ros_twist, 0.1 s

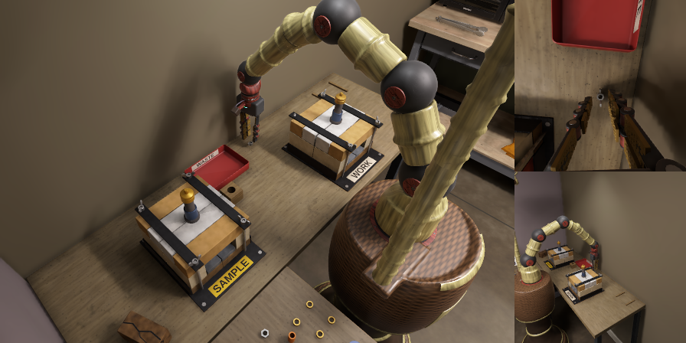R 674 12 53, 0 0 -100, 98 21 0, 30. Base. Camera -110 685 981, 50 -45 -74, -67 -74 0

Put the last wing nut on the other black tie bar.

twist: {linear: {x: 0.001, y: 0.000, z: -0.048}, angular: {x: 0.00, y: 0.00, z: 0.00}}
gripper: {position: 0.030}
cmd_vel: {linear: {x: 0.000, y: 0.000}, angular: {z: 0.00}}
